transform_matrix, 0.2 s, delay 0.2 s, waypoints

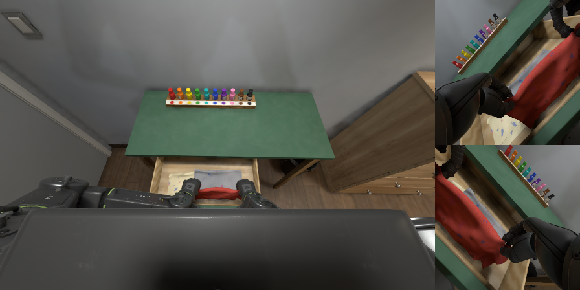R 260 -99 795, 0 0 -100, 99 13 0, 1, tips 13 34 103, 21 47 105, 6 47 105, -8 36 47, -18 35 43. L 261 91 802, 0 0 -100, -99 17 0, 0, tips 13 -36 103, 19 -48 105, 5 -47 104, -8 -36 47, -18 -35 43. Base. Head 0 62. Camera 115 0 1492, 47 0 -88, 0 -100 0
right matrix: -0.130 0.992 0.000 0.260 0.992 0.130 0.000 -0.099 0.000 0.000 -1.000 0.795; gripper: 0.001; thumb: 0.013 0.034 0.103; index: 0.021 0.047 0.105; middle: 0.006 0.047 0.105; ring: -0.008 0.036 0.047; little: -0.018 0.035 0.043
left matrix: -0.166 -0.986 0.003 0.261 -0.986 0.166 0.003 0.091 -0.004 -0.002 -1.000 0.802; gripper: 0.000; thumb: 0.013 -0.036 0.103; index: 0.019 -0.048 0.105; middle: 0.005 -0.047 0.104; ring: -0.008 -0.036 0.047; little: -0.018 -0.035 0.043
base: 0.000 0.000 0.000
head: 0.002 1.082

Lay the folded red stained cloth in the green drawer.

right matrix: -0.128 0.992 0.001 0.286 0.992 0.128 0.001 -0.100 0.001 0.001 -1.000 0.786; gripper: 0.000; thumb: 0.014 0.048 0.097; index: 0.018 0.039 0.102; middle: 0.005 0.039 0.101; little: -0.018 0.034 0.043
left matrix: -0.171 -0.985 0.004 0.287 -0.985 0.171 -0.001 0.090 0.000 -0.004 -1.000 0.794; thumb: 0.014 -0.046 0.098; index: 0.018 -0.042 0.102; middle: 0.005 -0.040 0.101; ring: -0.009 -0.036 0.047; little: -0.018 -0.034 0.044
head: 0.001 1.082
